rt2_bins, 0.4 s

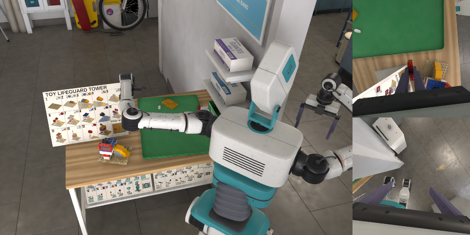R 330 -174 303, 0 0 -100, 0 -100 0, 128. L 73 690 142, 1 0 -100, -72 -69 0, 14. Base. Camera -912 -221 1246, 65 41 -64, 54 -84 2

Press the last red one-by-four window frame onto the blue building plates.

0 128 128 128 128 128 128 0 50 151 128 127 127 77 254 128 128 128
